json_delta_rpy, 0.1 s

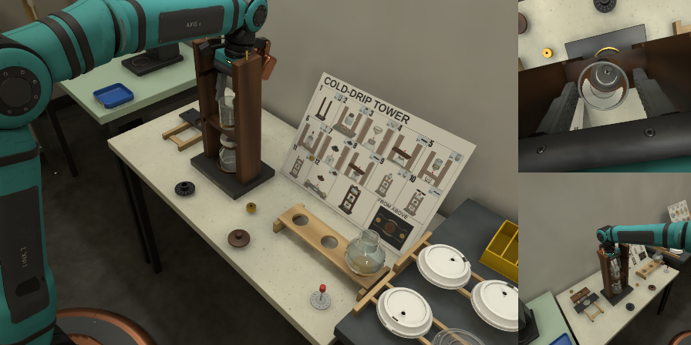R 705 -83 229, -25 7 -96, 31 95 -1, 65. Base. Camera -48 -600 804, 65 37 -67, 50 -87 0

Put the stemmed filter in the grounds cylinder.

{"arm": {"position": {"x": -2.7, "y": 1.4, "z": 11.8}}}
